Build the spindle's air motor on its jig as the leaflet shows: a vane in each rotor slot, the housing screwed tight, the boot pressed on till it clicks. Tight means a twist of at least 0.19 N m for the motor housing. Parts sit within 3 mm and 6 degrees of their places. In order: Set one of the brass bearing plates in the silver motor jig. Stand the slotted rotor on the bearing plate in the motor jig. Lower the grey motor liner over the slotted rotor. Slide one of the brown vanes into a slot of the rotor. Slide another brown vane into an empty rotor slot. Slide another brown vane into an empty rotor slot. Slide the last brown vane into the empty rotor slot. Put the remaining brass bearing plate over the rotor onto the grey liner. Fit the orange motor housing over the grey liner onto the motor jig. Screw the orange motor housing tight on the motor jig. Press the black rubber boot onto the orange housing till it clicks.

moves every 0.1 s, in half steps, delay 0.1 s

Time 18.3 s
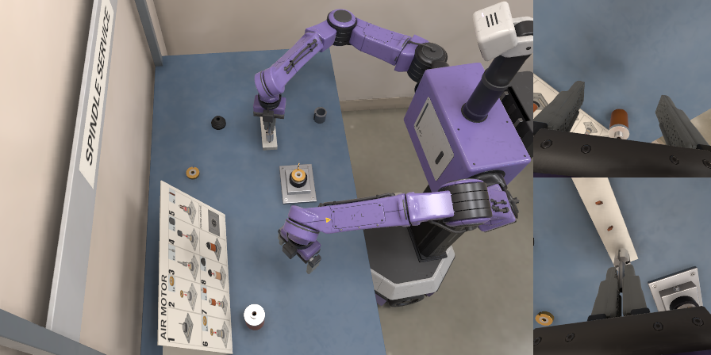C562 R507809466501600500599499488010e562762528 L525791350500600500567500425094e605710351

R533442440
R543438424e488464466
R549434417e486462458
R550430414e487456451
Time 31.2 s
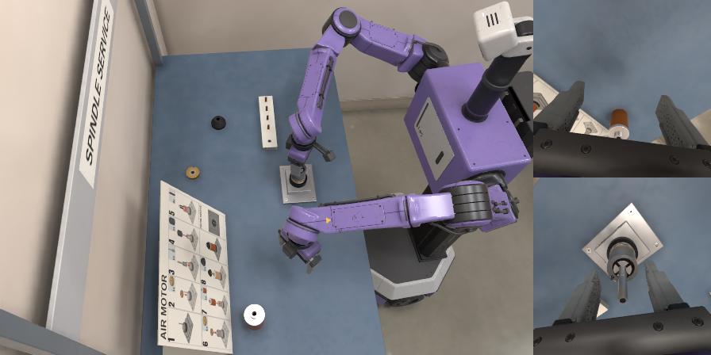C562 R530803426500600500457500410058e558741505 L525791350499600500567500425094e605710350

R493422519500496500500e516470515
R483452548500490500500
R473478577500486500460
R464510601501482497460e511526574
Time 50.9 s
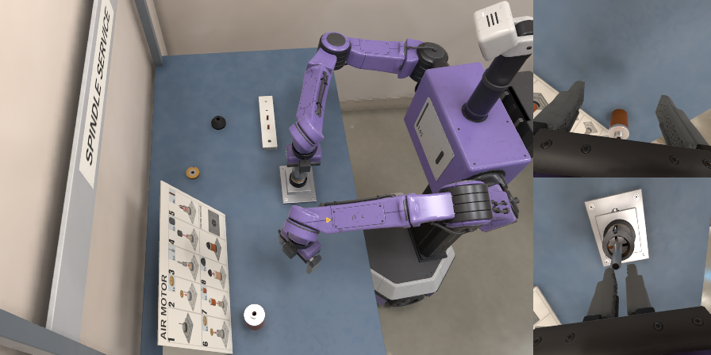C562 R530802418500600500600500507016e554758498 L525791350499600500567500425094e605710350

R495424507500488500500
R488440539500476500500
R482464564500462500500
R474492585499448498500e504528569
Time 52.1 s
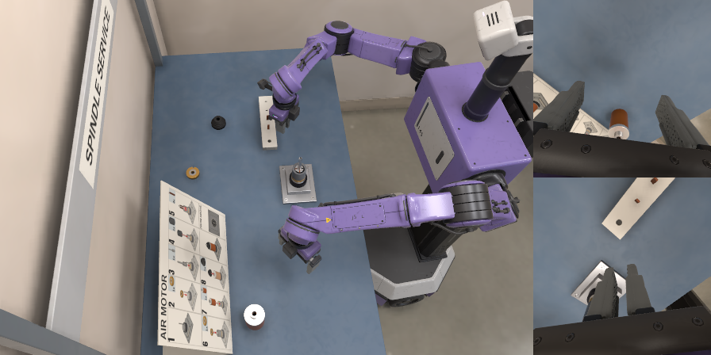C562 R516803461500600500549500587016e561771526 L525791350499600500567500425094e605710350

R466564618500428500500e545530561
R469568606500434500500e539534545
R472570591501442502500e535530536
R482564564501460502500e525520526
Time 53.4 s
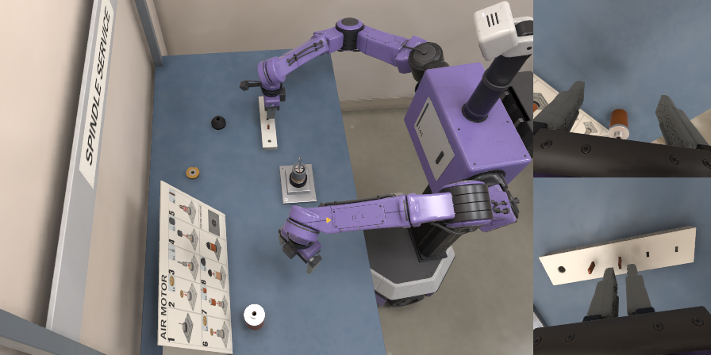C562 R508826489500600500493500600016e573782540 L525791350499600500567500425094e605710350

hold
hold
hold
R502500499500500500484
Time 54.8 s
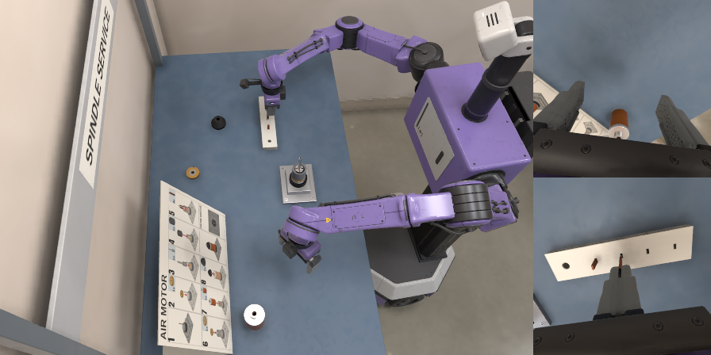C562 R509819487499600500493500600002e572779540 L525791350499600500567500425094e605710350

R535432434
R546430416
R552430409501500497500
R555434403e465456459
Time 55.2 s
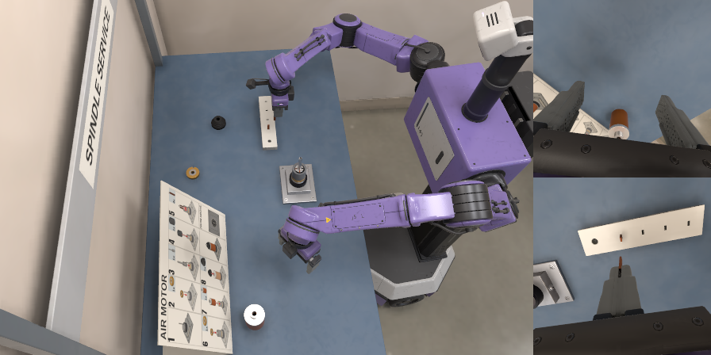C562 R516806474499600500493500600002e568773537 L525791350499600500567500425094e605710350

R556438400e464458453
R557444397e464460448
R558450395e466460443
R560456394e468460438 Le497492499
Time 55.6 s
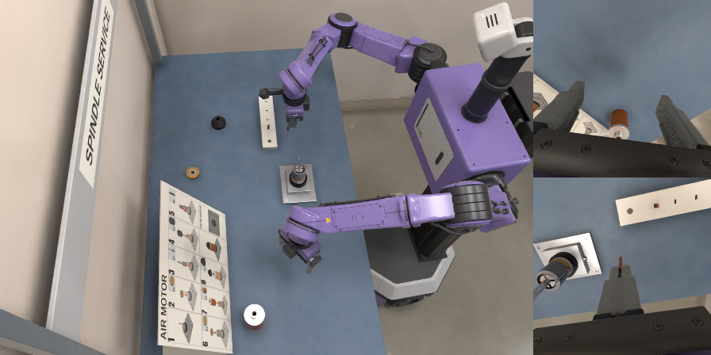C562 R525797457500600501493499600002e563767530 L525791350499600500567500425094e605711350

R562464393e471460430
R559480396e474470426
R552492404e478484431
R534512428
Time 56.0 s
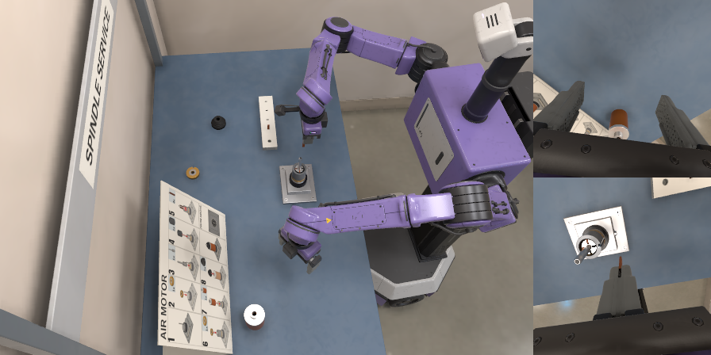C562 R538791436500600501493499600002e557759514 L525791350499600500567500425094e605711350

R512530456
R486538480
R469534495
R473522500
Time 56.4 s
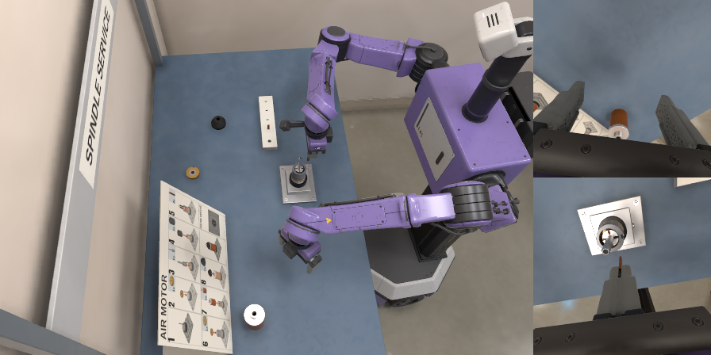C562 R538796430501600501493499600002e555761509 L525791350499600500567500425094e605711350

R487510500
hold
hold
hold
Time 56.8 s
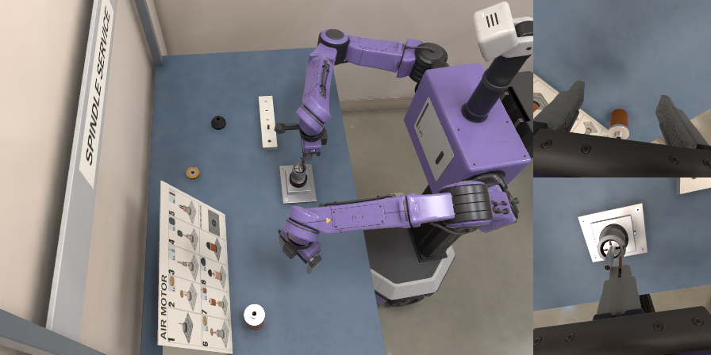C562 R535798430500600500493500600002e555764509 L525791350499600500567500425094e605711350

R498504492500502500500
R497510484
R498516481
R498516487
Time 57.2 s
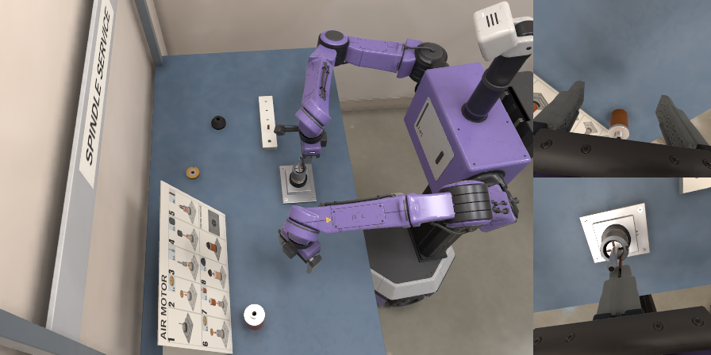C562 R535800428500600500494500600002e555764507 L525791350499600500567500425094e605711350

R499514494
R499512498498500501500
R500508500
hold
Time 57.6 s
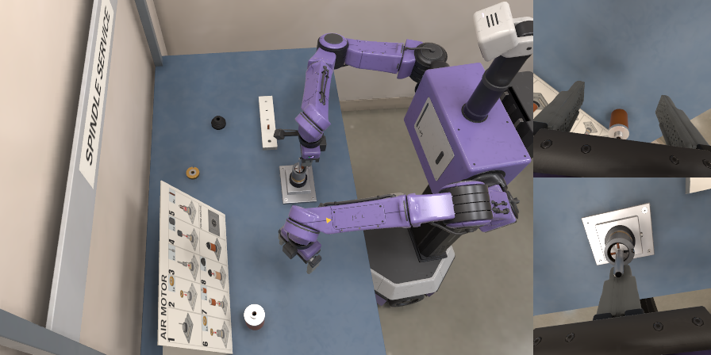C562 R535802427500600500494500600002e554766506 L525791350499600500567500425094e605711350

hold
hold
R500508500e500510500
R500516500e500518500 Le498500501
R500524500e501522497
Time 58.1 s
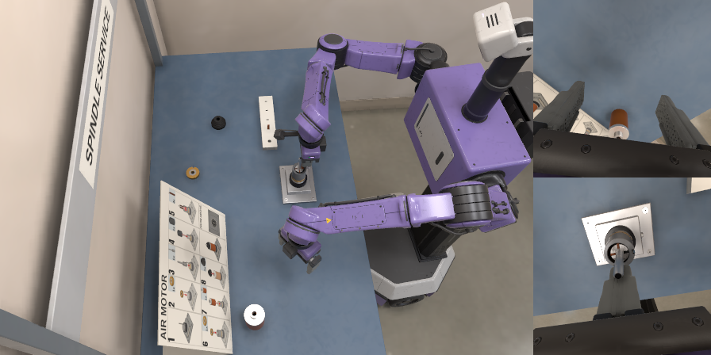C562 R535804427500600500494500600002e554768506 L525791350499600500567500425094e605711350

R500522500
R501524502
R501522502
R500516500
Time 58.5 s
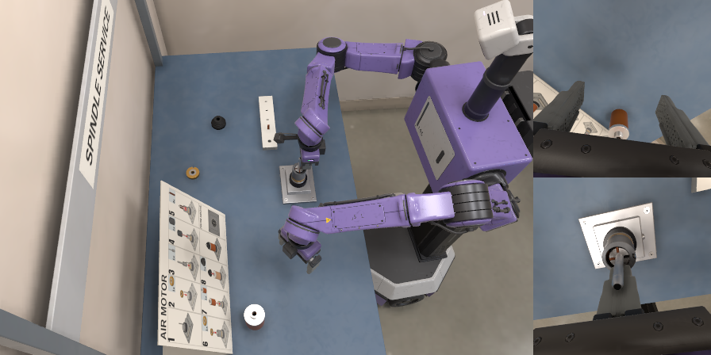C562 R535807427500600500493500600002e555770506 L525791350500600500567500425094e605710350

hold
hold
hold
R500498500500502500514
hold
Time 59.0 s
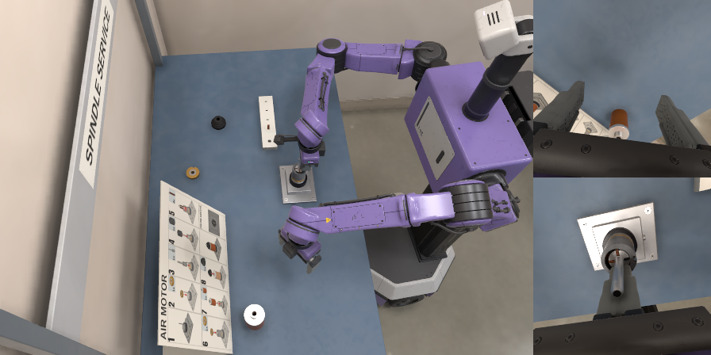C562 R535809427500600500493500600002e555771507 L525791350499600500567500425094e605710350

hold
hold
hold
hold
R510480502
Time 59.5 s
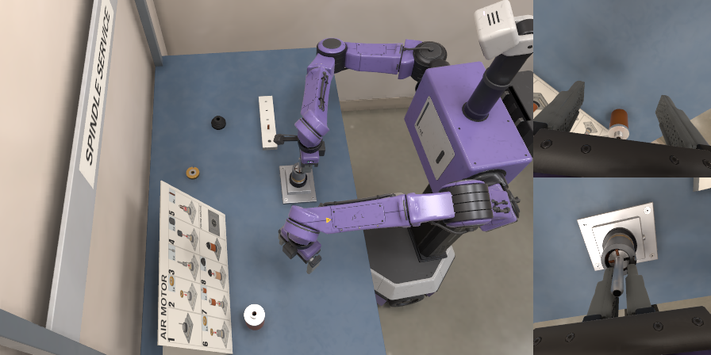C562 R535809427500600500494500600016e555771507 L525791350499600500567500425094e605710350

R520460504
R529444506e499464507
R532444516
R524456546
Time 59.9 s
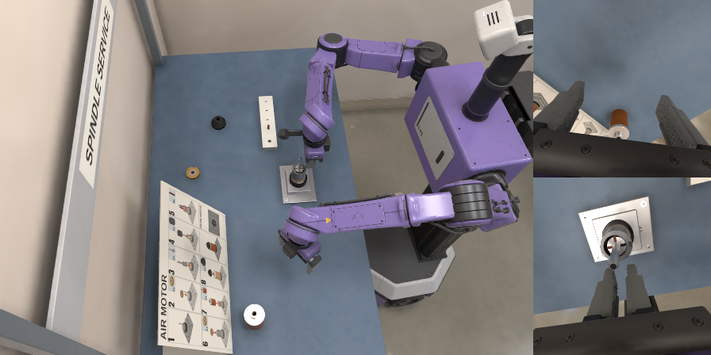C562 R538802428500600500494500600016e555767508 L525791350499600500567500425094e605710350

R511472579
R498492607500498500500e531502594
R485510622e539516601
R471526625e548532597
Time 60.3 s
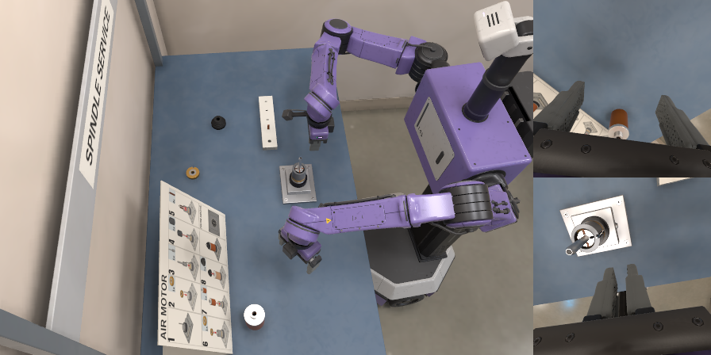C562 R540797442499600499494501600016e558763519 L525791350499600500567500425094e605710350

R457538618e549534583
R442546605e544540565
R428552596
R418558584
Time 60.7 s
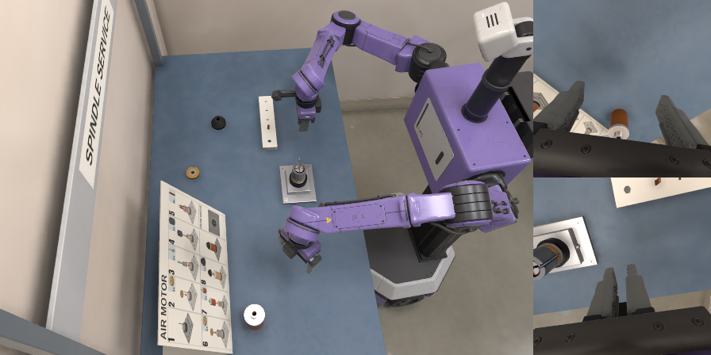C562 R532804463500600499493501600016e567770535 L525791350499600500567500425094e605711350

R411564574
R411568560
R416566547503498501500e497542484
R439562529
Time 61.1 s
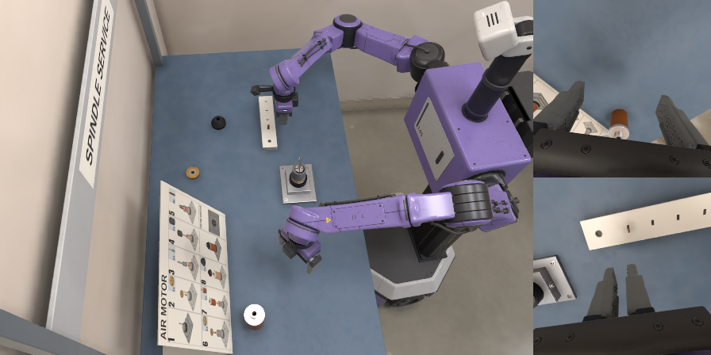C562 R516815476500600499493501600016e570776538 L525791350499600500567500425094e605710350

R461552516
R483532506
hold
hold
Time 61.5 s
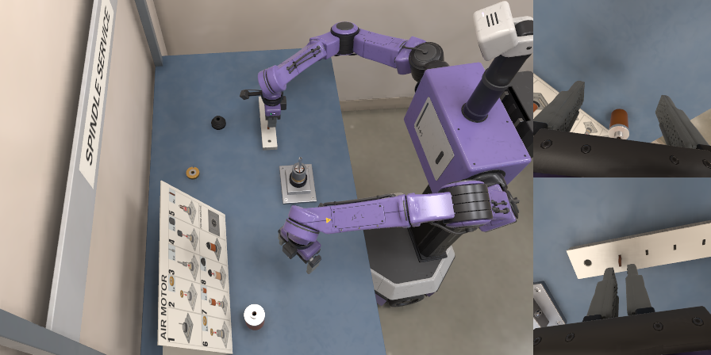C562 R509823479500600500493500600016e569782535 L525791350499600500567500425094e605710350

hold
hold
R500514500
R500524500
R500524500
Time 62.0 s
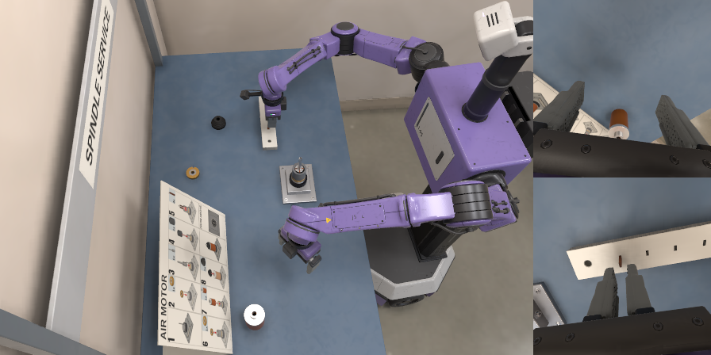C562 R509824479500600500493500600016e569782536 L525791350499600500567500425094e605710350

R499514498
hold
hold
hold
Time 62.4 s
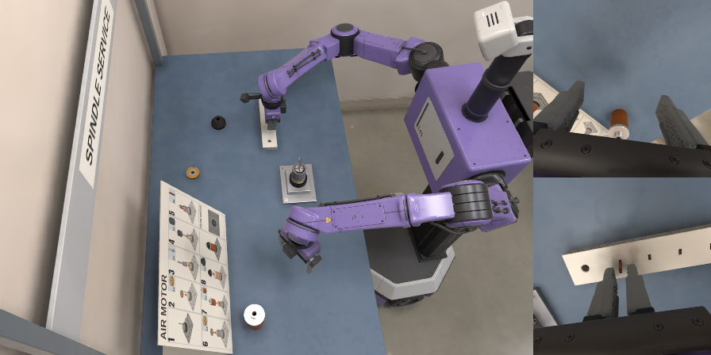C562 R509827479500600500493500600016e570783535 L525791350499600500567500425094e605710350

R501500502498500501484
hold
hold
hold
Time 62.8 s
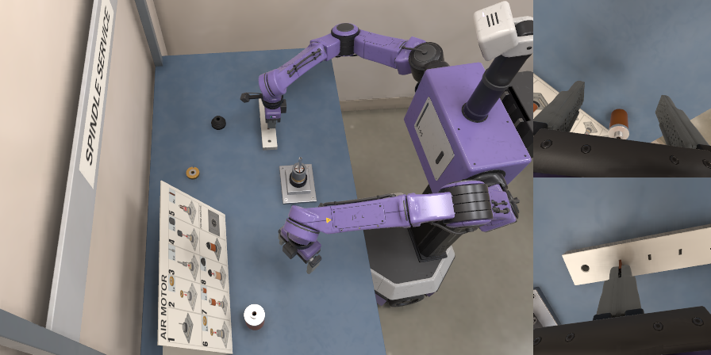C562 R509828479499600500493500600002e570783536 L525791350499600500567500425094e605710350

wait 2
R502482499
R501462497
R503446492500492500500e491482495
R507440483502480499500e485482487
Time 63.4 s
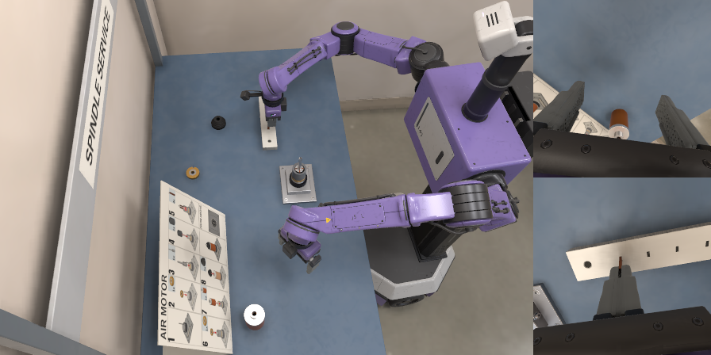C562 R509823478499600500492500600002e570782536 L525791350499600500567500425094e605710350

R517434461502458499500e482482480
R524430440500436500500e475478470
R531428425499422498500e471476463
R533430420500416500500e470468461
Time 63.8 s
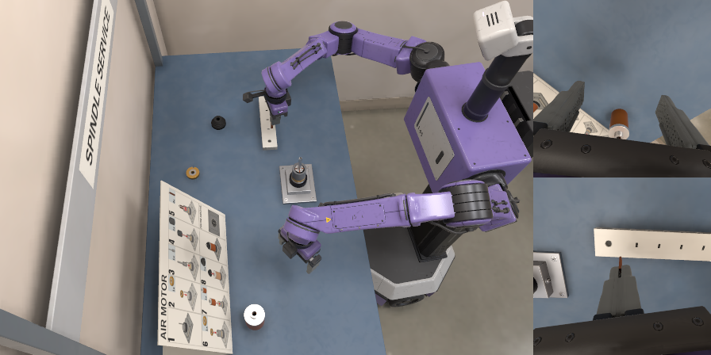C562 R513809469500600500457500590002e565777531 L525791350499600500567500425094e605710350

R535434419500414500500e471464458
R533440420500414500500e473458457
R534446422499416498500e472458451
R534452422499416498500e476464449
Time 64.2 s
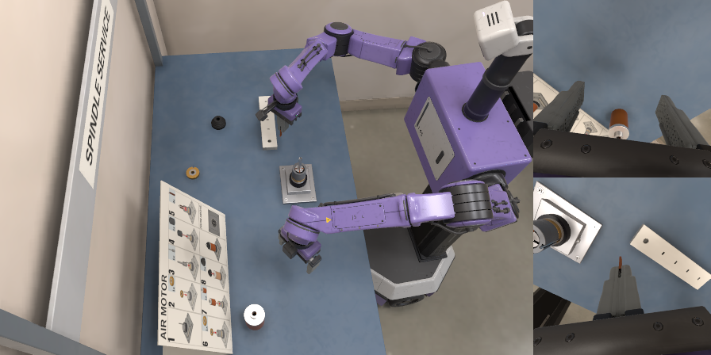C562 R519798454500600500416500554002e560770523 L525791350499600500567500425094e605710350

R534462422500416500500e478470449 Le500502500
R532472423500418500500
R528496433500432500500
R520514444499450498500
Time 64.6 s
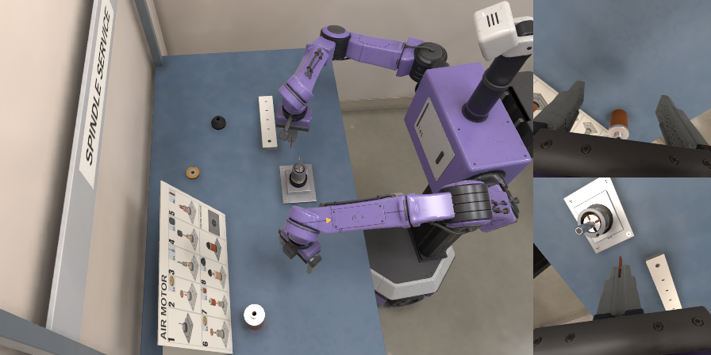C562 R525793440500600500400500506002e556766513 L525791350499600500567500425094e605711350

R512530452497472499500
R506532457
R501522471
hold
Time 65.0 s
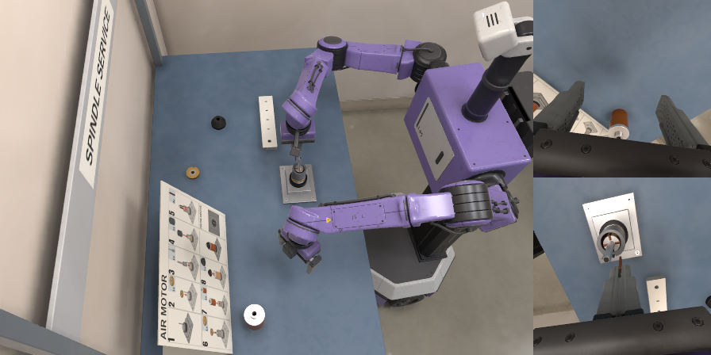C562 R527798433501600500400501494002e555770508 L525791350499600500567500425094e605710350

hold
hold
hold
R508506498
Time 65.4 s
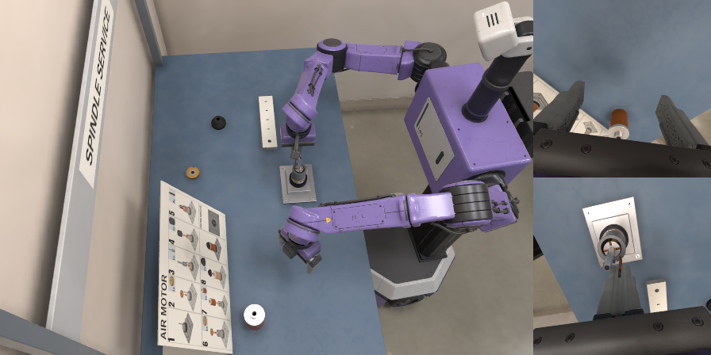C562 R527798432500600499400500494002e555771506 L525791350499600500567500425094e605710350

R516512497503500501500
R519516498
R513516500
R507514501
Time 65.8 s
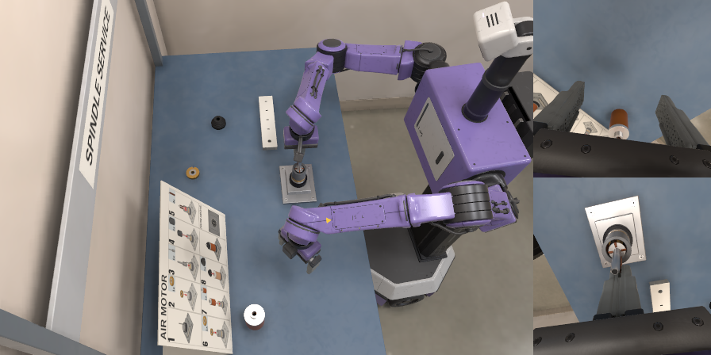C562 R529800431500600500400500494002e555772507 L525791350499600500567500425094e605710350

R502512499
hold
R500504500
hold
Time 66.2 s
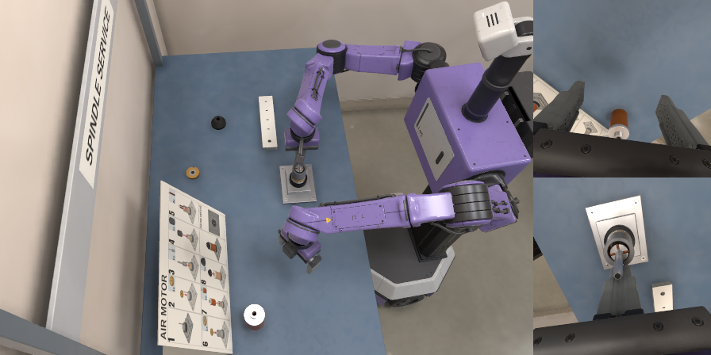C562 R529802431500600500400500494002e555773507 L525791350499600500567500425094e605710350

hold
R500508500e502514499
R500518500e503524496
R500524500e504524498
R500524500
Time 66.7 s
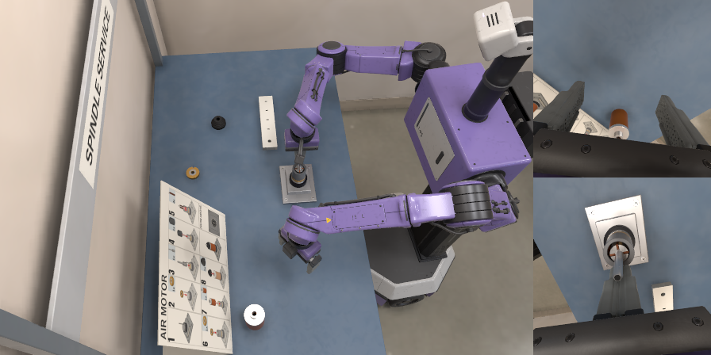C562 R529804431500600500400500494002e555775507 L525791350499600500567500425094e605710350

hold
hold
R500500500
hold
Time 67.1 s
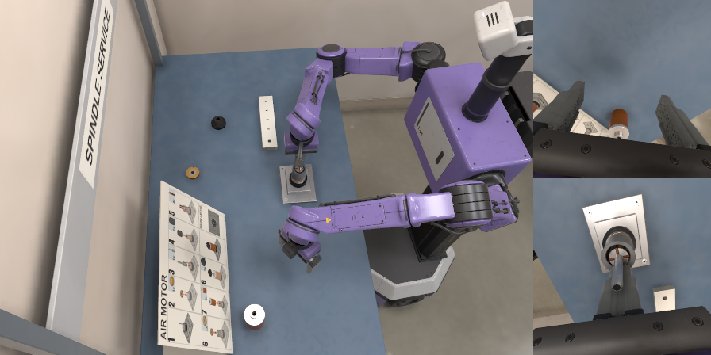C562 R529807431500600500400500494002e556777507 L525791350499600500567500425094e605710350

hold
R501500502500500500514
hold
hold
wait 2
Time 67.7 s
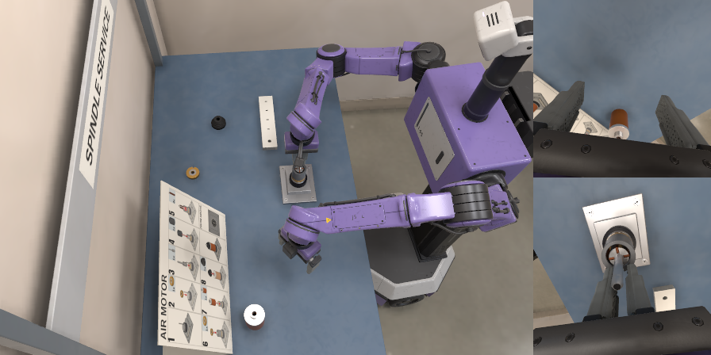C562 R530807432500600500400500494016e556778507 L525791350499600500567500425094e605710350

hold
R500482500
R500460500
R500432500
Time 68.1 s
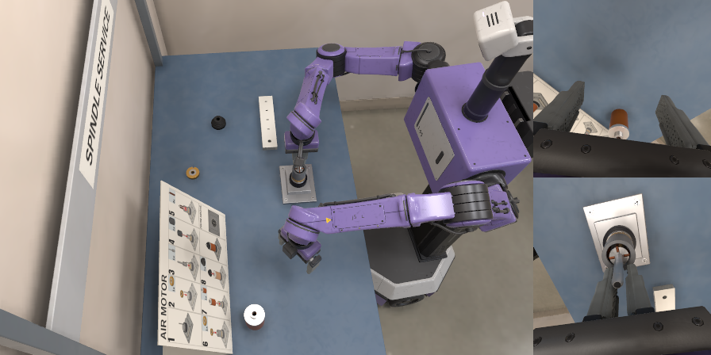C562 R529805432500600500400500494016e556777507 L525791350499600500567500425094e605710350

R502414499
R502412499
R500422500e498444492
R500452500
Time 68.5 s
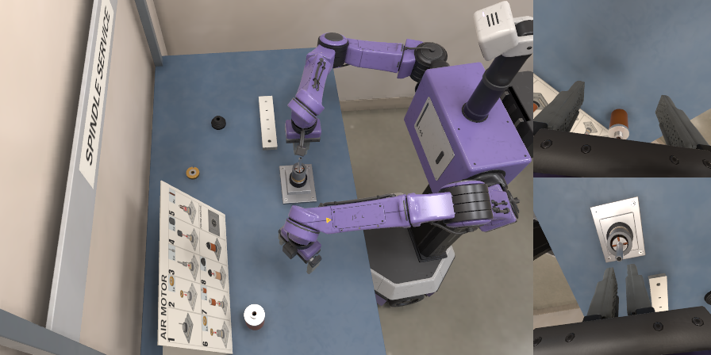C562 R530790432500600500400500494016e555765507 L525791350499600500567500425094e605710350

hold
hold
R500500500
hold
B501500500
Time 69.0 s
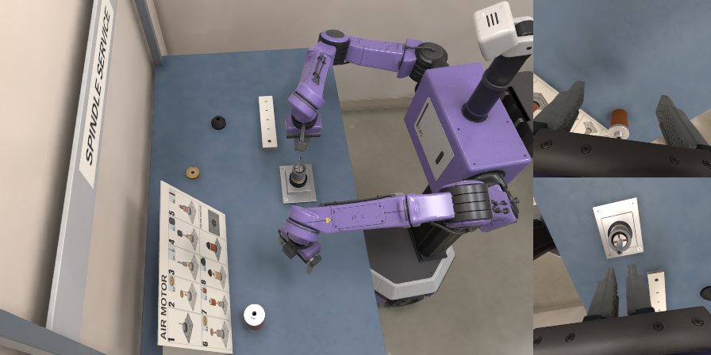C562 R529786432500600500400500494016e554761506 L525791350499600500567500425094e605710350

B508500500
B521500500
B536500500
L490506498501500497500 B548500500
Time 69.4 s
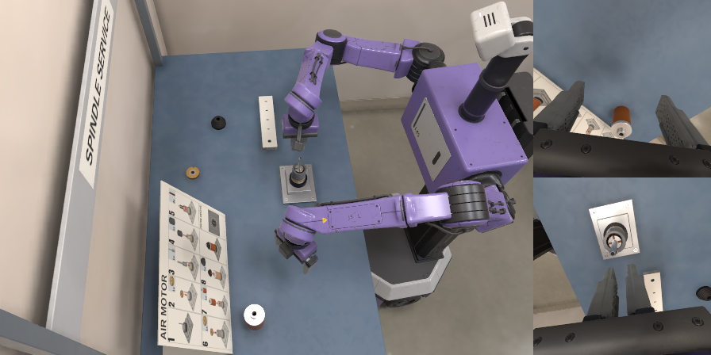C562 R525785431499600500400499494016e551761505 L521790349499600500567501425094e601710349

B556500500
L495504498 B559500500
B557500500
B551500500
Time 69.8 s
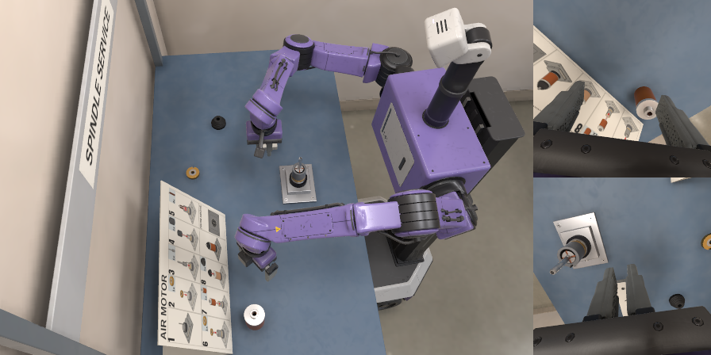C562 R497786426500600501400500494016e522761500 L492791344500600500567500425094e573711344

B541500500
B527500500
B512500500
hold
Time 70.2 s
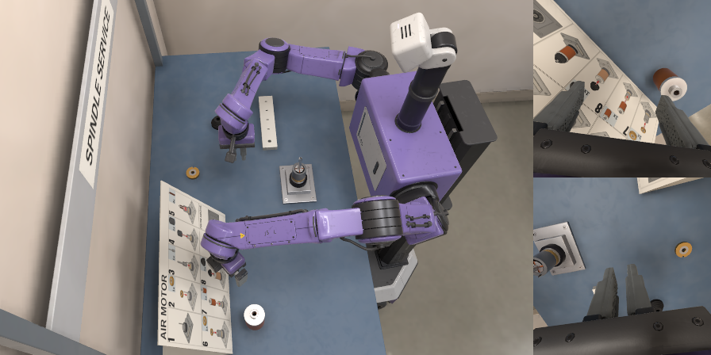C562 R484787423501600501400501494016e511761498 L479792342501600500567500425094e561711342

hold
hold
hold
hold
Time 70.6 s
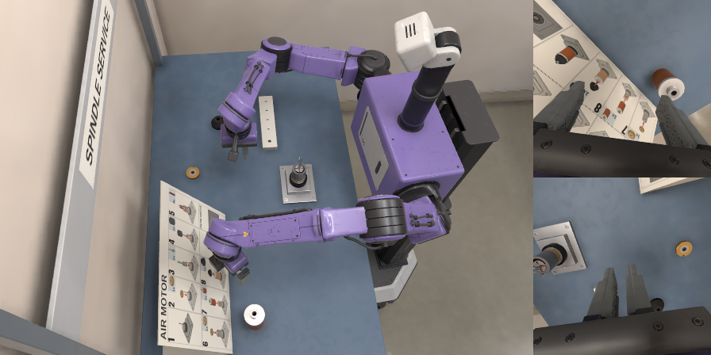C562 R485786424500600500400500494016e510761498 L481791342500600500567500425094e561711342

hold
hold
R491494504500508500500
R473496508500516500500e502486504
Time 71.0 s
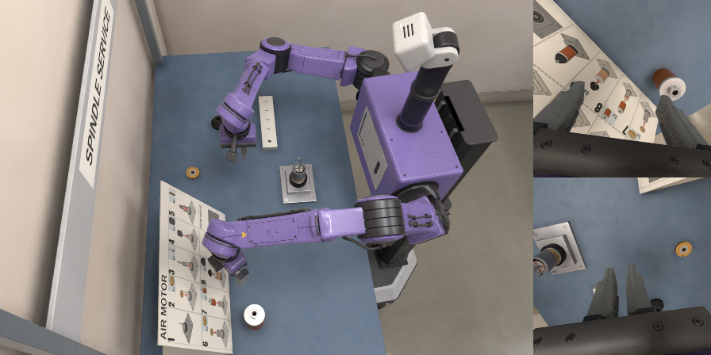C562 R485786424500600500400500495016e510761498 L481791342500600500567500425094e561711342

R448514516500530500500e501488502
R431536522500540500540
R417560526500548500540
R412574529498552501533
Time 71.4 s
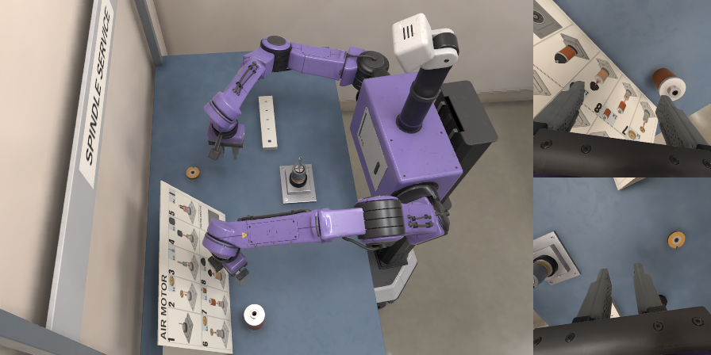C562 R475790426501600501401500514046e510760498 L481791342500600500567500425094e561711342

R411586527499552503500
R413590526499552503500e499554485
R417594526501548502500
R422598526501546502500
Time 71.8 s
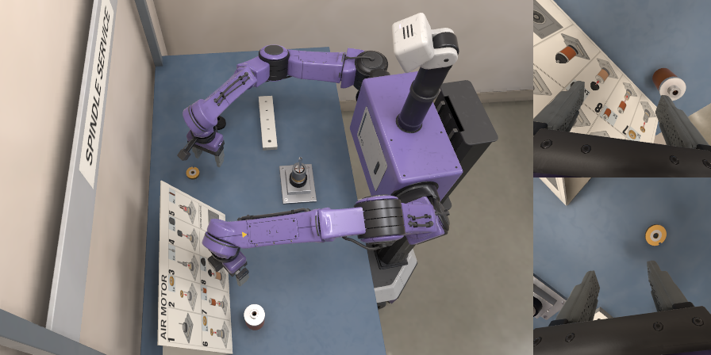C562 R459805431501600500411501545064e510768496 L480791342500600500567500425094e561711342

R429600523499542503500
R436598519499538503500
R451582514499528503500e504532471
R469564510499518503500e503530479
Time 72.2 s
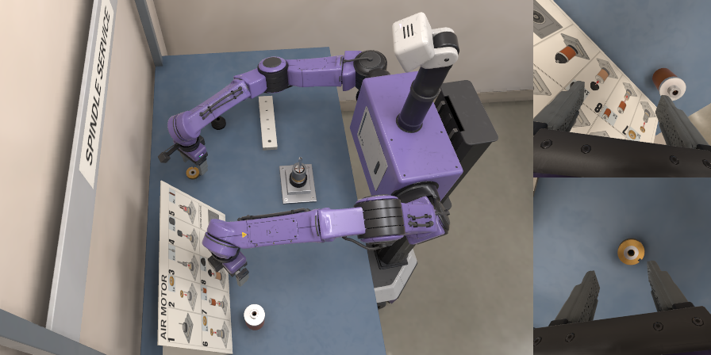C562 R446823435501600500426501567064e510775490 L480791342500600500567500425094e561711342

R487538504e503520492
R496516502501504502500
hold
R500500500
